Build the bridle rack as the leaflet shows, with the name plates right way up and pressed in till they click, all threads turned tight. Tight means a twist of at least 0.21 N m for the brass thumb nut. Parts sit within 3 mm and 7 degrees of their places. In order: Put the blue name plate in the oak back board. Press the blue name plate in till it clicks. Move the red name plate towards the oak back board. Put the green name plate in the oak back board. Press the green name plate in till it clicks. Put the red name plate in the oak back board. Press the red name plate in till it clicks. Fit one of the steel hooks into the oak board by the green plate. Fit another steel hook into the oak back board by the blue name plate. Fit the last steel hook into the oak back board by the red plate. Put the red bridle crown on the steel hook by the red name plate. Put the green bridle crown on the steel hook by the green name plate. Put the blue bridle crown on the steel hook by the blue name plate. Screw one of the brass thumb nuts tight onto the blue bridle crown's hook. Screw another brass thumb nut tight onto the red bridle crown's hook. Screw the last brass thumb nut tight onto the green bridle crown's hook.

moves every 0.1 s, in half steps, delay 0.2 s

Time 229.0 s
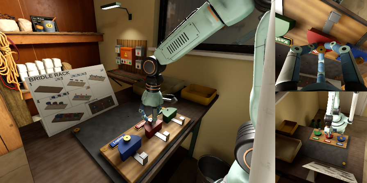C524 R515587370500600500416500446022t500481646i517509646m484510646e570474326

R500500500500612500500
R499502502500612500500
R499502502500612500500
R499500502500612500500
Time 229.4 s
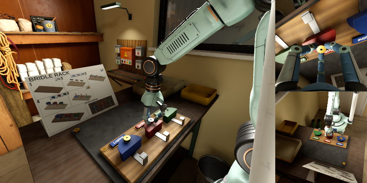C524 R515587370500600500404500526022t500481646i517509646m484510646e570474326

R499500502500612500500
R499502502500612500500
R499502502502612501500i489498496m508493496
R499500502502612501500
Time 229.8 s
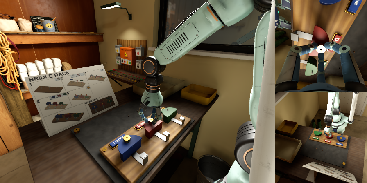C524 R515587370500600500455500589022t500481646i517508646m484509646e570474326

R499500502500614500500
R499502502500612500500
R499502502500612500500
R500502500502614501500
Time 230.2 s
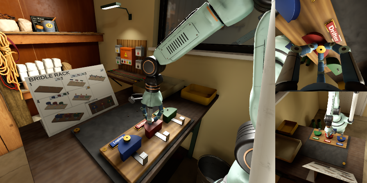C524 R515587370500600500536500593022t500480646i516509646m483509646e570474326

R500502500502612501500i491497496m510495495
R500500500500612500500
R499502502500612500500
R499502502500612500500
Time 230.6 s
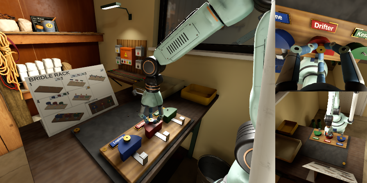C524 R515588370500600500593500536022t500481646i516509646m483509646e570474326

R500500500502606501500
R500500500500566500500
R500502500500524500500
hold
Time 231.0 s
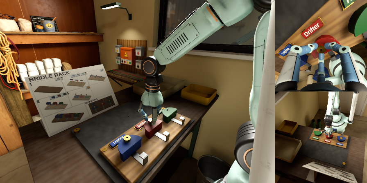C524 R515588370500600500592500460022t500481646i516509646m483510646e570474326

R500500500
R500500500500498500500t500505498i493497497m507495496
R500502500500496500500t500502499i497499499m503498499
R500502500500488500500t500499500i501501500m499501500
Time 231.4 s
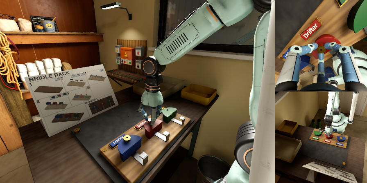C524 R515588370500600500590500456022t500481646i516509646m483510646e570474326

R500500500500452500500t500497500i503502500m497502500
R500500500500412500500t500497500
R500502500500392500500
R500500500500388500500i502501500
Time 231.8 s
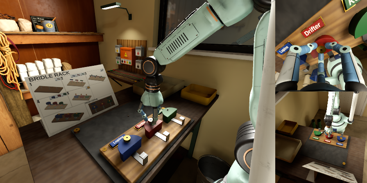C524 R515588370500600500598500480026t500479646i518511646m481511646e570474326

R500500500500388500500t500499500m499501500
R500500500500388500500t500498501i502501501
R500500500500388500500m499501501
R500500500500388500500
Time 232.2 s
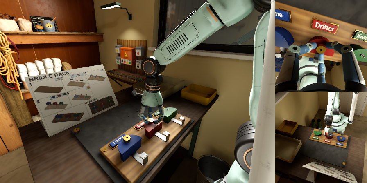C524 R515588370500600500581500559030t500477646i520512646m480512646e570474326

R500500500500388500500
R500500500500388500500
R500500500500388500500
R500500500498388499500
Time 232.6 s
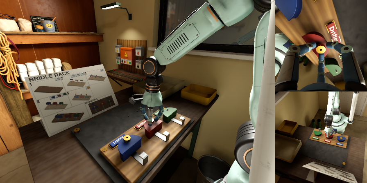C524 R515588370500600500510500599033t500476647i521512647m479513647e570474326

R500500500498388499500
R500500500500388500500
R502500501500388500500
R502500501500388500500
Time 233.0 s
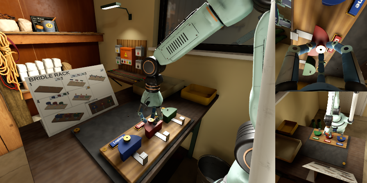C524 R515588370500600500433500574033t500476647i521512647m479513647e570474326

R500500500500388500500
R500500500500388500500
R500500500500388500500
R500500500500388500500
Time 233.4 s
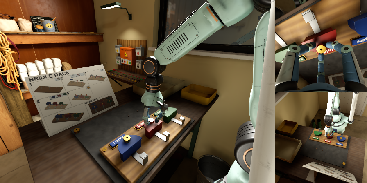C524 R515588370500600500400500500033t500476647i521512647m479513647e570474326

R500500500500388500500
R500500500500388500500
R500500500500388500500
R499500502500390500500
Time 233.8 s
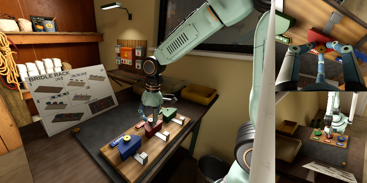C524 R515588370500600500433500426033t500476647i521512647m479513647e570474326

R499500502500388500500
R500500500500388500500
R501500498500388500500
R500500500500394500500
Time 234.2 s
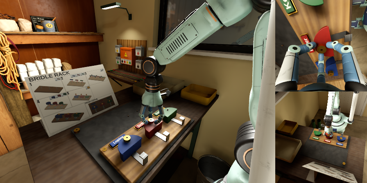C524 R515588370500600500510500400033t500476647i521512647m479513647e570474326

R500500500502434501500
hold
R500500500500496500500
hold
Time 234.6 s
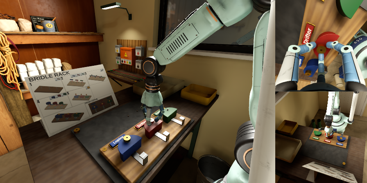C524 R515588370500600500565500424033t500476647i521512647m479513647e570474326

hold
R500500500500502500500t500505500i496497500m505497500
R500500500500504500500
R500500500500506500500t500505500i495497500m505497500
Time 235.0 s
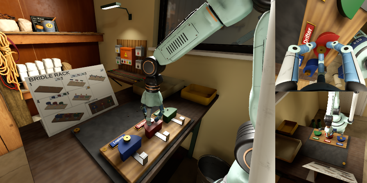C524 R515588370500600500565500424033t500476647i521512647m479513647e570474326

R500500500500514500500t500501499i499499499m502499499
R500500500500550500500t500503498i495497497m506496497
R500500500500588500500t500506497i491495495m510494495
R500500500500608500500t500507497i490495495m510493494
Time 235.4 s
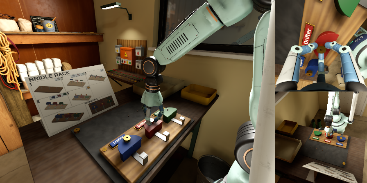C524 R515588370500600500557500418025t500480646i518510647m482511647e570474326

R500500500500612500500t500507497i490495495m510493494
R500500500500612500500t500507497m510493495
R500498500500612500500i489496496m509493496
R500498500500610500500
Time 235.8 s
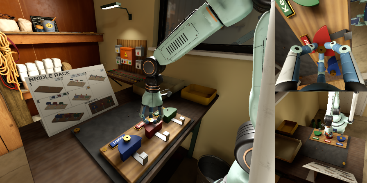C524 R515588370500600500481500402022t500481646i517508646m484510646e570474326

R500498500500612500500
R500498500500612500500
R500500500500612500500
R500500500500612500500
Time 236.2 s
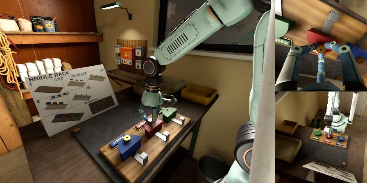C524 R515588370500600500415500448022t500481646i517508646m484510646e570474326

R500498500500610500500
R500498500500612500500
R500500500500612500500
R500500500500612500500
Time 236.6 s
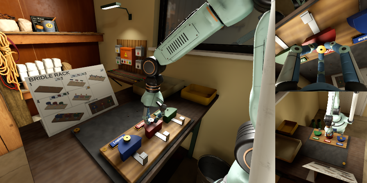C524 R515588370500600500404500528022t500481646i517508646m484510646e570474326

R499498502500614500500
R497498501500612500500
R498498499500612500500
R500498500502612501500
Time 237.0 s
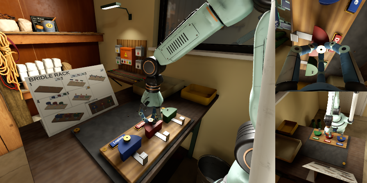C524 R515588370500600500456500590022t500481646i517508646m483510646e570474326

R499500502502612501500
R499498502500612500500
R499498502500614500500
R499500502500614500500t500508497i491496496m510495495
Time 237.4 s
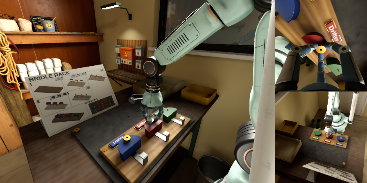C524 R515588370500600500536500593022t500481646i517508646m483509647e570474326

R500498500500612500500
R499498502500610500500
R499498502500612500500
R499498502500612500500
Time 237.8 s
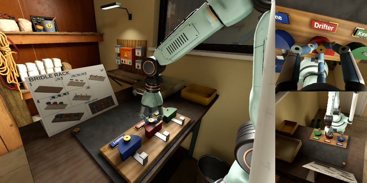C524 R515588370500600500594500535022t500481646i517508646m483510647e570474326

R499498502500604500500
R500498500500566500500
hold
Rt500505498i492496496m509495496
